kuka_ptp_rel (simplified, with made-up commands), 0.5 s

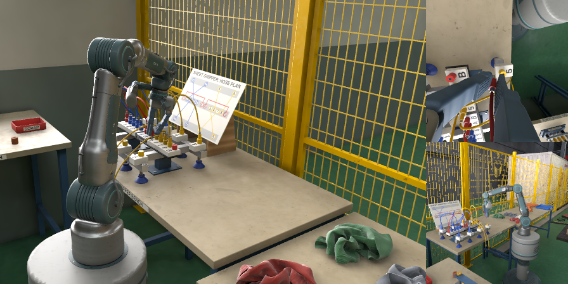R joints -46 12 98 11 75 -37, 326 368 1062, -18 7 -98, -97 17 19, 11. Torso joints 83. Base. Camera -186 -1117 1599, 44 83 -34, 89 -45 4

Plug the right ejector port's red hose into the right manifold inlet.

PTP_REL {A1 7.69, A2 7.32, A3 -5.30, A4 7.52, A5 -9.39, A6 -29.67}
GRIP(0.0)
